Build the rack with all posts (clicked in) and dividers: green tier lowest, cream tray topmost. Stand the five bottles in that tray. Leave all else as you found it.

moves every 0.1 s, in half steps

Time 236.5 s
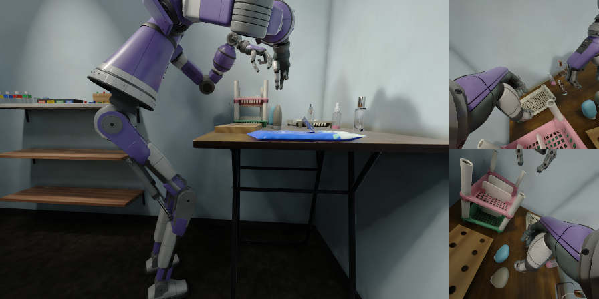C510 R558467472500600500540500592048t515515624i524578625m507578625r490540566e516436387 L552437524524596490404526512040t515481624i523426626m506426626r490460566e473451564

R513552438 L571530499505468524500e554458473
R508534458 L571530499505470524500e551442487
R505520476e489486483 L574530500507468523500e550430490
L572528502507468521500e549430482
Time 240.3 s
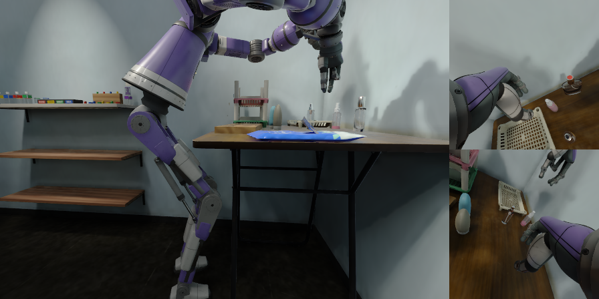C510 R587474429500600500561500580048t515515624i524578625m507578625r490540566e519433359 L616447484500600500400500501040t515481624i523426626m506426626r490460566e544411543

hold
hold
R509502522498492496500 L499510518500490500500
R520504544495482493500 L498522538500478500500
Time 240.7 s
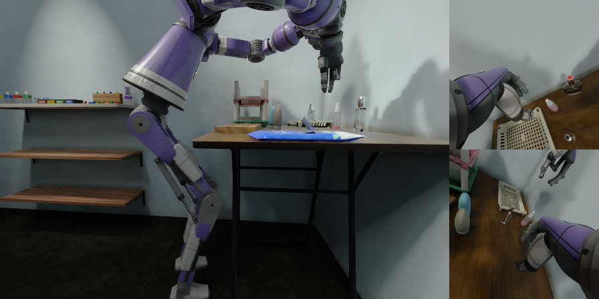C510 R588474430501600500559500581048t515515624i524578625m507578625r490540566e520434360 L616448485500600500400500499040t515481624i523426626m506426626r490460566e544411544

R529504566492472490500 L500534556500470500500
R535504579490466487500 L498538564500464500500
R534504583490464487500 L497538566500462500500
R535506585490464487500 L497538566500462500500
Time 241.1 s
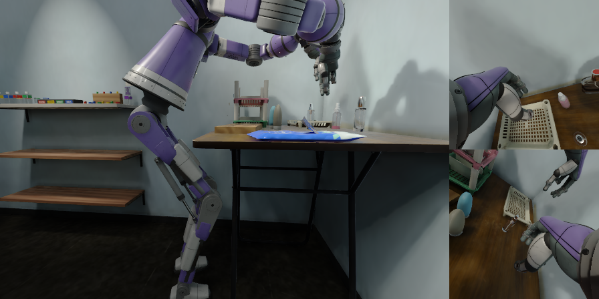C510 R595475445509599495539501592048t515515624i524578625m507578625r490540566e532441373 L615455498500600500403500475040t515481624i523426626m506426626r490460566e542415549

R536508582492466486500 L497536566500464500500e489512522
R535508585492464486500 L497538566500462500500
R536512582492464486500 L498538568500462500500
R536516581490464487500 L497540566501462502500
